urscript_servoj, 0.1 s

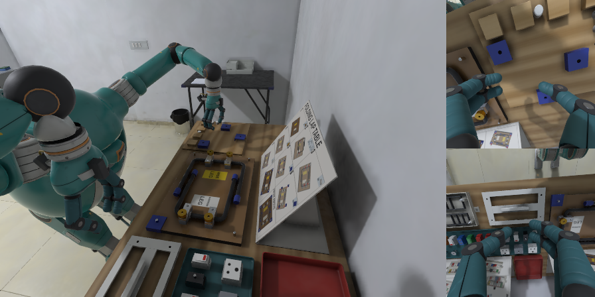R joints 124 101 -60 111 117 -112 -43, 409 -346 238, 1 0 -100, 1 100 0, 28, tips 0 -23 146, 12 22 146, -12 22 147. L joints 143 91 -108 113 -71 81 116, 471 297 101, -1 -1 -100, 35 94 -1, 56, tips 0 37 135, 12 -36 136, -12 -36 136. Torso joints 348. Base. Camera 694 -573 563, -18 82 -55, 98 19 -4
servoj([2.1569, 1.7610, -1.0464, 1.9408, 2.0414, -1.9467, -0.7548]) # right
rq_move(198) # right
set_thumb([0.000, -0.023, 0.146]) # right
set_index([0.012, 0.022, 0.146]) # right
set_middle([-0.012, 0.022, 0.147]) # right
servoj([2.4995, 1.5809, -1.8877, 1.9704, -1.2332, 1.4224, 2.0232]) # left
rq_move(142) # left
set_thumb([0.000, 0.037, 0.135]) # left
set_index([0.012, -0.036, 0.136]) # left
set_middle([-0.012, -0.036, 0.136]) # left
set_torso([0.348])
set_base([0.000, 0.000, 0.0000])

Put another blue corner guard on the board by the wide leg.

servoj([2.4722, 1.6643, -1.8885, 1.8914, -1.2636, 1.4647, 2.0103]) # left
